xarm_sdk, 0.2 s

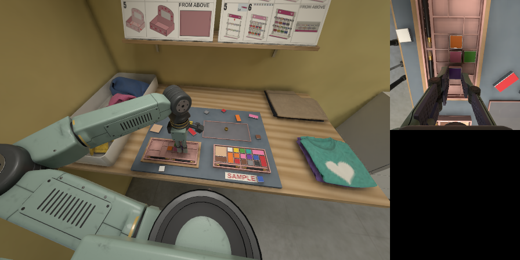R 542 103 860, 0 -1 -100, 100 2 -1, 23. Base. Camera 233 10 1343, 64 8 -76, 13 -99 0
arm.set_servo_cartesian([541.8, 102.8, 860.4, -179.7, 0.4, 90.9])
arm.set_gripper_position(165)
base.move(0.0, 0.0, 0.0)

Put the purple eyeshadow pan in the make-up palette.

arm.set_servo_cartesian([542.0, 102.5, 856.0, -179.7, 0.3, 90.9])
arm.set_gripper_position(3)
base.move(-0.2, 0.2, 0.0)
